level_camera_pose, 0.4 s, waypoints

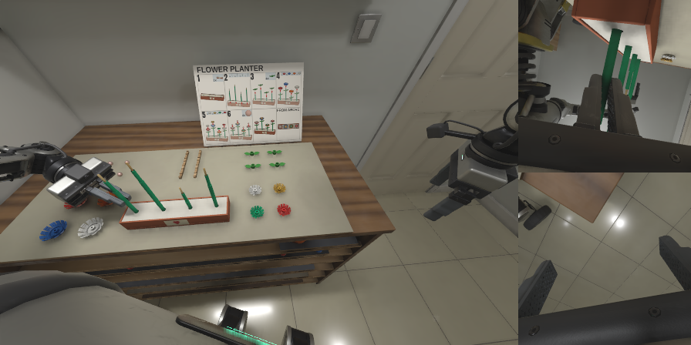R 403 327 226, 0 100 0, 63 0 78, 110. L -339 361 241, 88 38 -30, 32 0 95, 8. Base. Camera 468, 0 74 68, 100 0 0
R601582307500600500563500578110 L415590310588538470532500595008 B500500500

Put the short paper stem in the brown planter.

L415593310588538470532500595001
